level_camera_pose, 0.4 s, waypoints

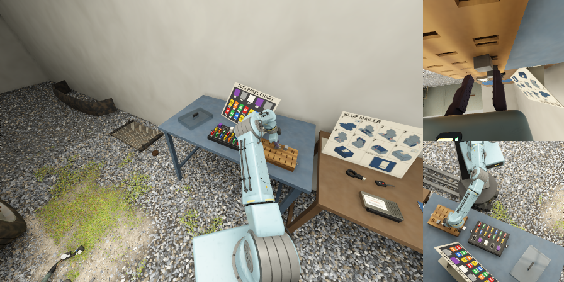R 436 635 679, 53 82 -22, 38 0 92, 37. Base. Head -12 43. Camera 713, 0 68 73, 100 0 0
R609659420553582478538500592037 B500500500 E500500

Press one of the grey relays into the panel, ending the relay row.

R609660420553582478538500592037 E501500
